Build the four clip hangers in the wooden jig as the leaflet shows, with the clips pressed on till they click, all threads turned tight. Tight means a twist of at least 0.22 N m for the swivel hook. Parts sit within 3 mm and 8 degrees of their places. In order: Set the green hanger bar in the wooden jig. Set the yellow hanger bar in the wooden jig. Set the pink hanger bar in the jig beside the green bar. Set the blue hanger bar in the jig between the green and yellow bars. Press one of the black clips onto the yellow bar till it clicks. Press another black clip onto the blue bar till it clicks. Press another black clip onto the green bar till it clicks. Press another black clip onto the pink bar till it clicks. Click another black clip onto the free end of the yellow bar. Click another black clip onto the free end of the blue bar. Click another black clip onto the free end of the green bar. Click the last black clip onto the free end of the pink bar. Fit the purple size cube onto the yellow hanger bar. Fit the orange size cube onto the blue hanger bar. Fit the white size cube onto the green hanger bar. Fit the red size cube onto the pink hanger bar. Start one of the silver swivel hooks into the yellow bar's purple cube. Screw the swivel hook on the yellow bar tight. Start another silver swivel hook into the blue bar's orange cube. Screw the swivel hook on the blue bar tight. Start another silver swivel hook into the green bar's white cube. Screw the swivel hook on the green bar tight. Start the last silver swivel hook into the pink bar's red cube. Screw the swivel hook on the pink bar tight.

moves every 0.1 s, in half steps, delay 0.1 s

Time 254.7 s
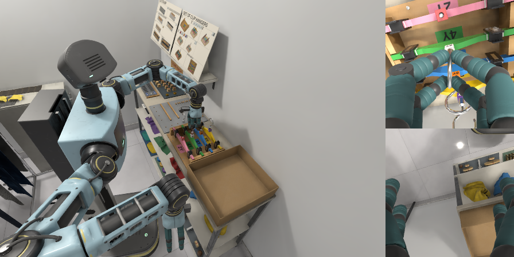C543 R495666312500600500480500598111t519434631i519566631m481566631r481434631e431606271 L513677452496600498476501597000t518508631i519492631m481493631r481507631e456621502

L498504501498620496500t500492496i500514493m500514493
L496502502498628496500t500490496i500516492m500515493r500485493
L498502501498628496500t500489495i500518490m500517491r500483491
L498502501498630496500i500519490m500518491r500482491
L498500501498630496500
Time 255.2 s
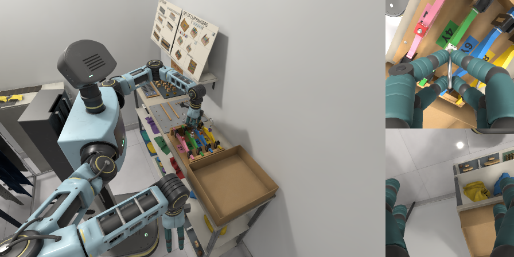C543 R495666312500600500480500598111t519434631i519566631m481566631r481434631e431606271 L513678452498600499563502577000t518508630i519492631m481494630r481507631e456622502

L500500500498630496500m500517491
L499500498499630498500e500500500
L499500498501630497500
L497500499501630497500
L497500499499630498500
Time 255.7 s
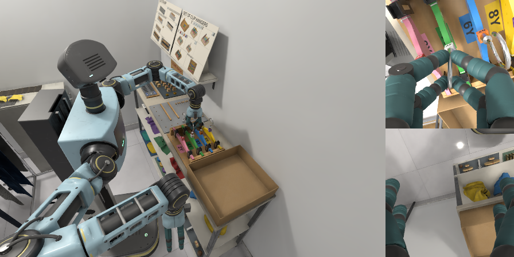C543 R495666312500600500480500598111t519434631i519566631m481566631r481434631e431606271 L514678452499600500600501497000t518508630i519492631m481494631r481507631e456623502

L497500499500630500500
L497500499500628500500
L497500499500628500500e500502500
L498502501498630501500
L496500502498630501500
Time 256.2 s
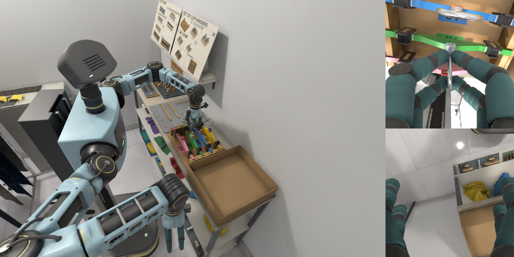C543 R495666312500600500480500598111t519434631i519566631m481566631r481434631e431606271 L514678452500600501542500409000t518508630i519492631m481494630r481507631e456624502

L496500502498630501500
L496500502500630500500
L496502502500630500500e500500500
L496502502500630500500
L497500503500628500500
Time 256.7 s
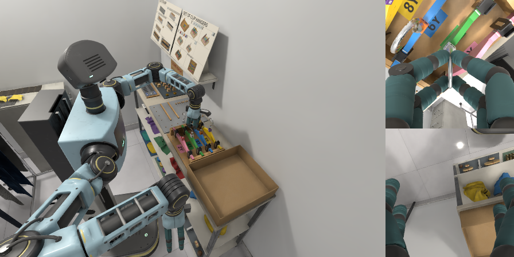C543 R495666312500600500480500598111t519434631i519566631m481566631r481434631e431606270 L514678452500600500454500411000t518508630i519492631m481494630r481508631e456625503

L497500503501628502500
L498502505501630502500
L497502503500630500500
L497500503500622500500t501492496i500514493m500513493r500486493e500500500
L497494503500576500500t500497499i500505498m500504498r500495498
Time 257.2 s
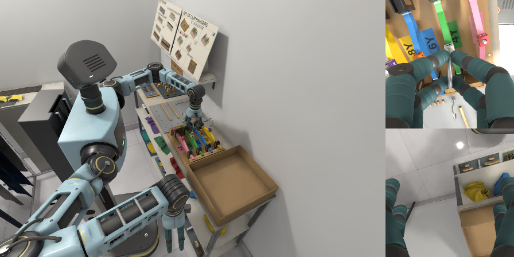C543 R495666312500600500480500598111t519434631i519566631m481566631r481434631e431606270 L514678451500600500400500492000t518508630i519492631m481494630r481507631e456625502

L498488505500526500500t500501500i500499500m500499500r500501500
L497478503500490500500t500503500i500497500m500497500r500503500
L498472501500470500500t500505500i500495500m500496500r500505500
L498468501502438499500t500506500i500494500m500493500r500506500
L498472501502404499500i500496500r500505500
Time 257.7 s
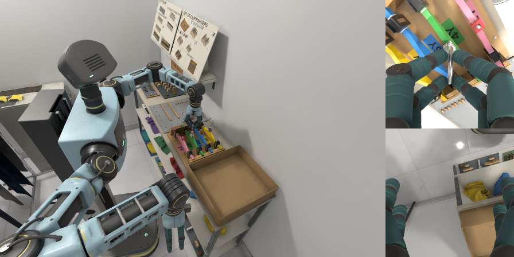C543 R495666312500600500480500598111t519434631i519566631m481566631r481434631e431606271 L513675452500600500401500517006t518511631i519489631m481490631r481511631e456624503

L498480501500380500500t500502500m500496500e501486497
L498490501500370500500i500499500r500501500e501488497
L498496501500366500500e501488497
L496498502500366500500
L496498502499366498500
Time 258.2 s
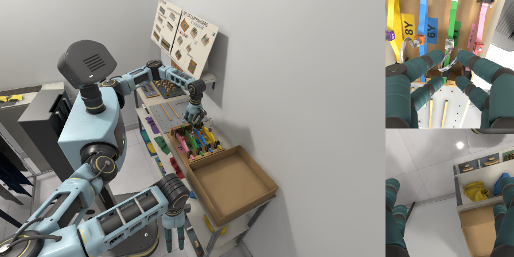C543 R495666312500600500480500598111t519434631i519566631m481566631r481434631e431606271 L514671452500600500424500435014t518515631i519485631m481485631r481515631e456621502

L498498501499366498500
L498500501500366500500
L498500501500366500500
L498500501500366500500
L498498501500366500500e501490497
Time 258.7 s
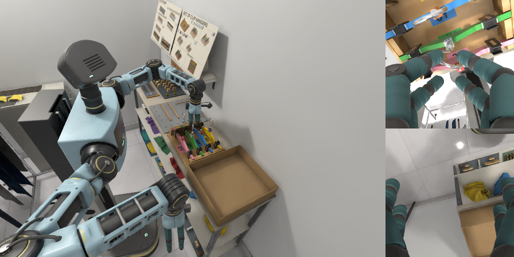C543 R495666312500600500480500598111t519434631i519566631m481566631r481434631e431606271 L514671452500600500518500402014t518515631i519485631m481485631r481515631e456621502

L496498502500366500500
L496498502500366500500
L498500501500366500500
L498500501500366500500
L498500501500366500500e501490497
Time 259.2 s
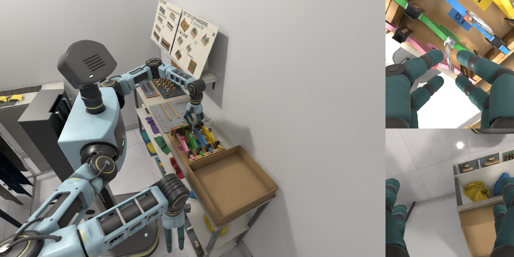C543 R495666312500600500480500598111t519434631i519566631m481566631r481434631e431606271 L514671452500600500594500467014t518515631i519485631m481485631r481515631e456619502

L498500501500366500500
L498500501500366500500
L496504502500366500500
L496516502500370500500
L498528501500382500500
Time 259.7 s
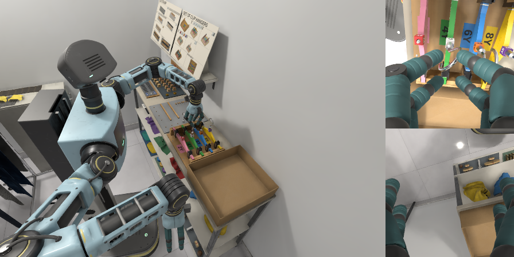C543 R495666312500600500480500598111t519434631i519566631m481566631r481434631e431606271 L514672452500600500569500573014t518515631i519485631m481485631r481515631e455618502

L498536501500434500500e502506499
L498536501500488500500
L496524502500514500500
hold
hold
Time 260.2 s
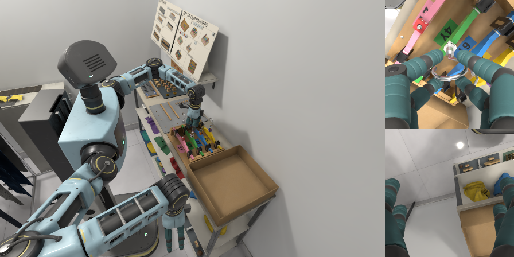C543 R495666312500600500480500598111t519434631i519566631m481566631r481434631e431606271 L514679452500600500541500591014t518515631i519485631m481485631r481515631e456619502

hold
L498500501500546500500
L498500501500594500500
L498500501500626500500
L498500501500632500500
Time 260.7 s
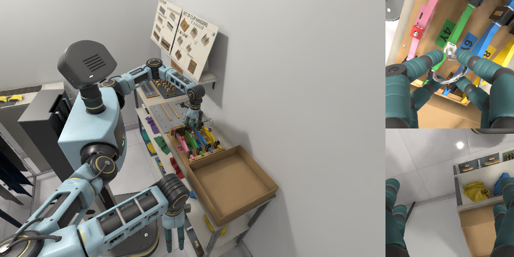C543 R495666312500600500480500598111t519434631i519566631m481566631r481434631e431606271 L514679452500600500563500578014t518515631i519485631m481485631r481515631e456620502

L498498501500632500500e502504499
L498498501500632500500t500500501
L498500501500632500500
L498500501500634500500
L498500501500634500500e500500500
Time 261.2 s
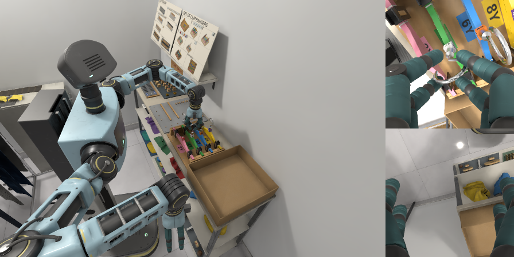C543 R495666312500600500480500598111t519434631i519566631m481566631r481434631e431606271 L514679452500600500599500486014t519515631i519485631m481485631r481515631e456621502

L496498502500634500500
L496498500500632500500
L498498501498632501500
L498500501498634501500
L498500501500634500500
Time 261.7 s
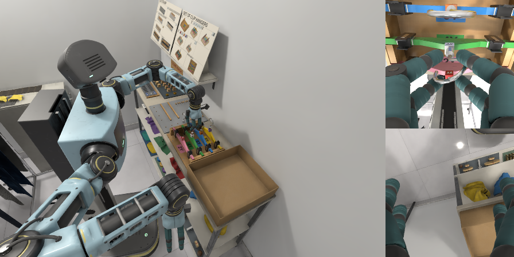C543 R495666312500600500480500598111t519434631i519566631m481566631r481434631e431606271 L514679452500600501538501408014t519515632i519485631m481485631r481515631e456622502

L498500501499634498500e500500500
L498500501499632498500t500500499
L498500501500634500500m500500501
L498498501500634500500
L498498501500634500500t500501500
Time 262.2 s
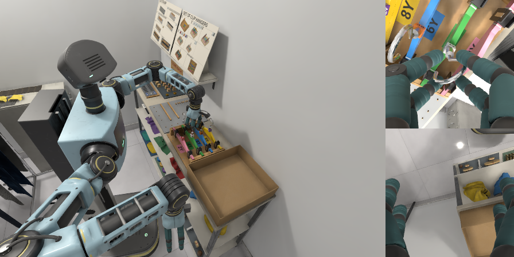C543 R495666312500600500480500598111t519434631i519566631m481566631r481434631e431606271 L514679452500600500440500420013t519515631i519485631m481485631r481515631e456623502

L496500502500632500500
L496500502500632500500
L498498501500620500500e500500500
L498484501500554500500m500500499
L498470501500478500500
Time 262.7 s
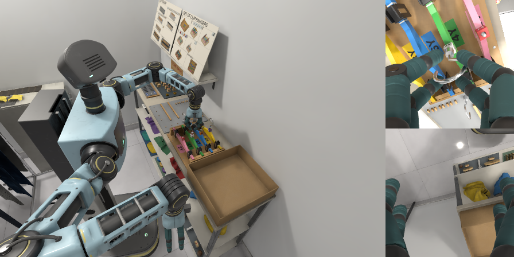C543 R495666312500600500480500598111t519434631i519566631m481566631r481434631e431606271 L514679452500600500400500510014t519515631i519485631m481485632r481515631e456624503

L498462501500414500500
L498462501500382500500
L498474501500368500500e499482498
L496486502500364500500e499484498
L496494502500362500500e499488498
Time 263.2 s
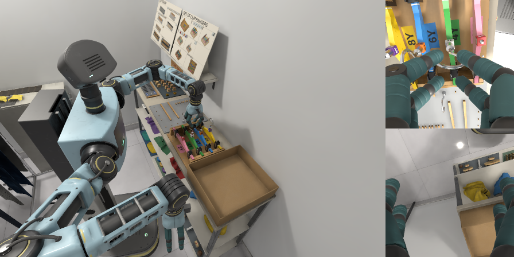C543 R495666312500600500480500598111t519434631i519566631m481566631r481434631e431606271 L514672452500600500410500456014t519515631i519485631m481485631r481515631e456621502

L498498501500362500500
L498498501500360500500
L498500501499360498500
L498500501499360498500e496490502
L496500502500362500500
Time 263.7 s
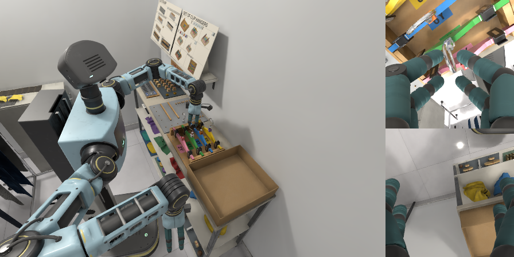C543 R495666312500600500480500598111t519434631i519566631m481566631r481434631e431606271 L514671452500600500496500400014t519515631i519485631m481485631r481515631e456619502

L496498502500362500500
L498498501500362500500
L498498501500362500500
L498498501500362500500
L498500501500362500500e499490498
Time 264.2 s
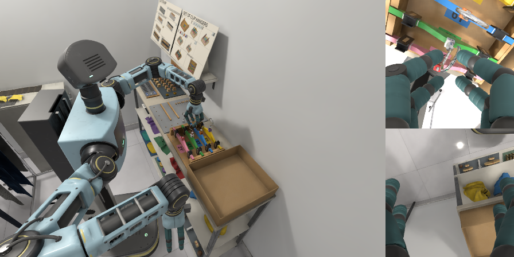C543 R495666312500600500480500598111t519434631i519566631m481566631r481434631e431606271 L514671452500600500591500459014t519515631i519485631m481485631r481515631e455618502

L498500501500360500500
L498500501500360500500
L498498501500362500500
L496498502500362500500e499490498
L496500502500362500500
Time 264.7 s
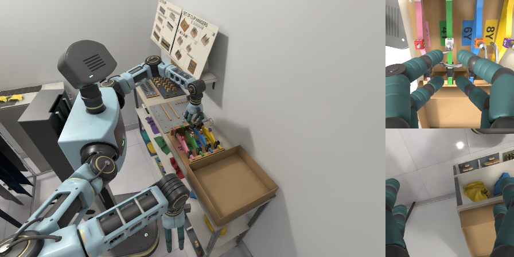C543 R495666312500600500480500598111t519434631i519566631m481566631r481434631e431606271 L514671452500600500579500562014t519515631i519485631m481485631r481515631e455615502

L497500499500360500500
L497504499500364500500
L498514501500382500500e501494497
L498526501500408500500e503498497
L498536501500452500500
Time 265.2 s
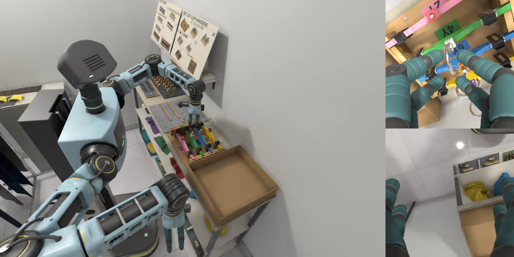C543 R495666312500600500480500598111t519434631i519566631m481566631r481434631e431606271 L514672452500600500496500600014t519515631i519485631m481485631r481515631e455614501

L498536501500488500500
L496526502500506500500
hold
hold
hold
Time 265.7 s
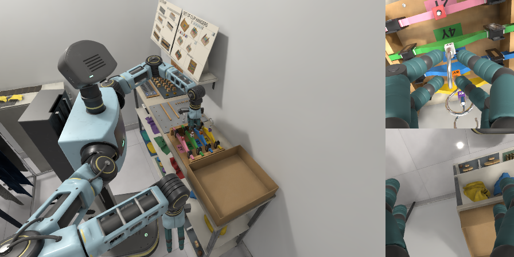C543 R495666312500600500480500598111t519434631i519566631m481566631r481434631e431606271 L514679452500600500478500598014t519515631i519485631m481485631r481515631e456616501

L498500501499544498500
L498500501500590500500
L498500501500620500500
L498500501500628500500
L498500501500628500500
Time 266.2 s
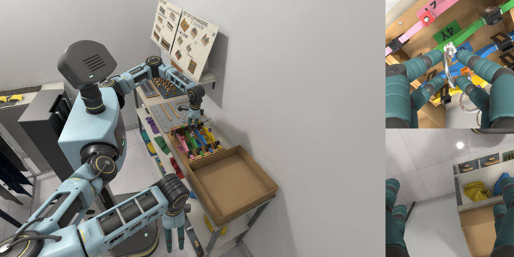C543 R495666312500600500480500598111t519434631i519566631m481566631r481434631e431606271 L514679452500600500531500595015t519515631i519484631m481485631r481516631e456617502

L496500502500628500500e500500500
L496500502500628500500i500501500r500498499
L498500501500630500500
L498500501500630500500i500502500
L498500501500628500500r500498499
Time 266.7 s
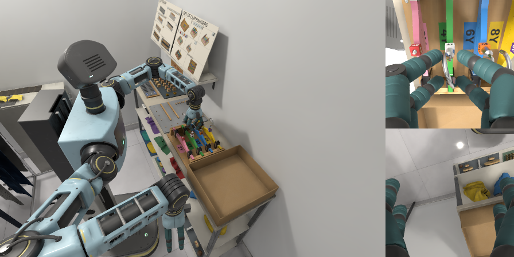C543 R495666312500600500480500598111t519434631i519566631m481566631r481434631e431606271 L514679452500600500597500525016t519515631i519484631m481485631r481516631e456618502

L498498501500628500500
L498498501500628500500r500498499
L498498501500630500500i500503499e502504499
L496500502500628500500r500497499
L496500502499628498500r500497500
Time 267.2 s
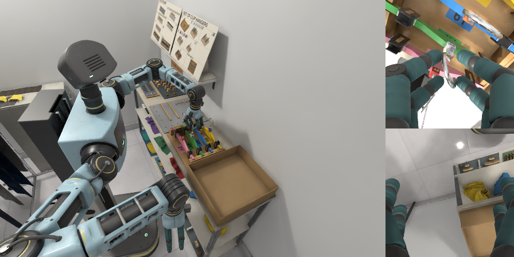C543 R495666312500600500480500598111t519434631i519566631m481566631r481434631e431606271 L514679452500600500573501431015t519515631i519484632m481485631r481516631e456620502

L496500502500628500500
L498498501500630500500e500500500
L498498501500630500500
L498498501498628501500r500497499
L498500501498628501500
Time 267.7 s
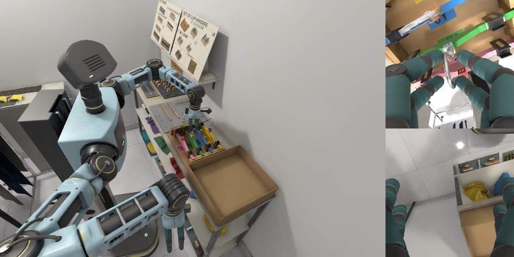C543 R495666312500600500480500598111t519434631i519566631m481566631r481434631e431606271 L514679452500600501491501400014t519515631i519485631m481485631r481515631e456621502

L498500501500628500500
L498500501500630500500i500502499
L496498502500630500500e500500500
L496498502500628500500
L496498502500628500500
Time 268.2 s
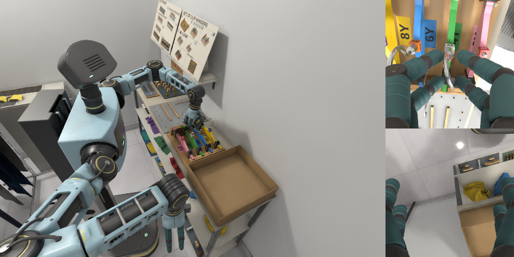C543 R495666312500600500480500598111t519434631i519566631m481566631r481434631e431606271 L514679452500600500411500454014t519515631i519485631m481485631r481515631e456622502

L498496501500618500500
L498486501500568500500
L498472501500504500500
L498462501500440500500
L498462501500400500500r500499499e500476496
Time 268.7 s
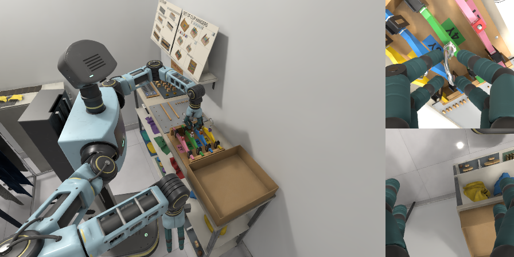C543 R495666312500600500480500598111t519434631i519566631m481566631r481434631e431606271 L514677452500600500402500519014t519515631i519485631m481485631r481514631e456622502

L498472501500378500500i500499500r500501500
L498484501500372500500
L498494501500372500500r500502501
L498498501500372500500
L496500502499370498500
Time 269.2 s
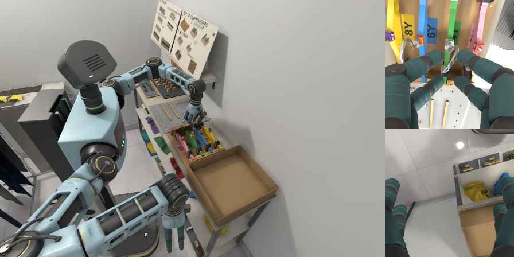C543 R495666312500600500480500598111t519434631i519566631m481566631r481434631e431606271 L514671452500600500423500436014t519515631i519485631m481485631r481514631e456618502

L496500502499370498500e499488498
L496500502500370500500
L498498501500372500500
L498498501500372500500
L498498501500372500500
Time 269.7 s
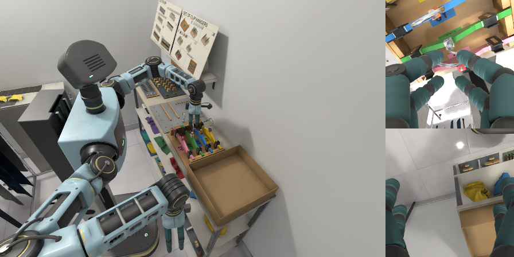C543 R495666312500600500480500598111t519434631i519566631m481566631r481434631e431606271 L513672452500600500513500401014t519515631i519485631m481485631r481515631e455617502

L498498501500372500500
L498500501502370499500e499490498
L498500501502370499500
L496500502500372500500
L496498502500372500500
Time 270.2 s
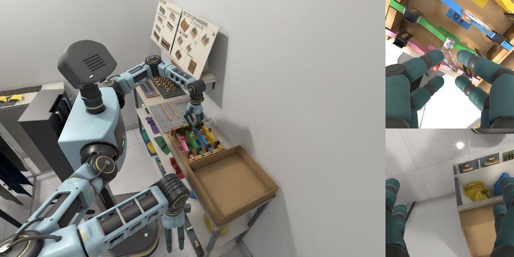C543 R495666312500600500480500598111t519434631i519566631m481566631r481434631e431606271 L514672452500600500591500458014t519515631i519485631m481485631r481515631e455615501

L498498501500372500500e497488499
L498500501500370500500
L498500501500372500500
L498500501500372500500
L498502501500372500500e500488496
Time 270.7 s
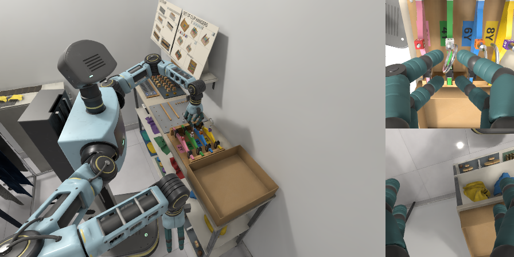C543 R495666312500600500480500598111t519434631i519566631m481566631r481434631e431606271 L514672452500600500584500554014t519515631i519485631m481485631r481515631e455613501

L498516501500372500500
L496530502500384500500
L496536502500434500500
L498536501500488500500
L498524501500514500500
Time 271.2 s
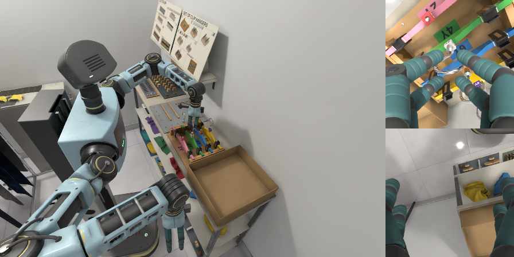C543 R495666312500600500480500598111t519434631i519566631m481566631r481434631e431606270 L514677452500600500511500599014t519515631i519485631m481485631r481515631e455613501

hold
hold
L496498502499502498500
hold
L498498501
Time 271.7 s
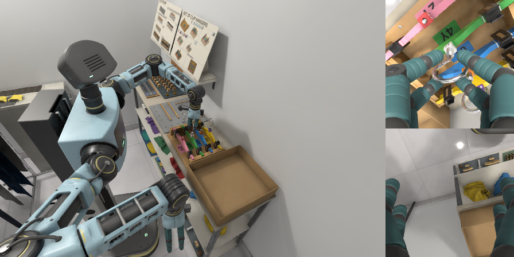C543 R495666312500600500480500598111t519434631i519566631m481566631r481434631e431606271 L514679452500600500518500598014t519515631i519485631m481485631r481515631e456614501

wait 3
L497500499
hold
hold
L498498501
hold
hold
L498500501500546500500
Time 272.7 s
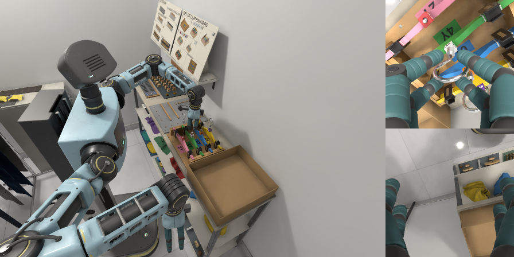C543 R495666312500600500480500598111t519434631i519566631m481566631r481434631e431606271 L514679452500600500518500598014t519515631i519485631m481485631r481515631e456614501

L498500501500594500500
L498500501500626500500
L498500501500634500500e502504499
L496500502500636500500
L498500501500638500500t500500501
